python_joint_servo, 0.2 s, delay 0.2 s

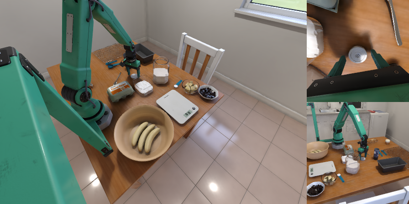R joints -24 30 114 36 0, 379 170 773, -1 0 -100, -41 91 0, 76. Camera 29 -463 1330, 41 47 -79, 76 -65 0
arm.servo_j([-0.422, 0.516, 1.998, 0.633, 0.003])
arm.gripper.move(0.076)

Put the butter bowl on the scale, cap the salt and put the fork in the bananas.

arm.servo_j([-0.422, 0.536, 2.001, 0.608, 0.004])
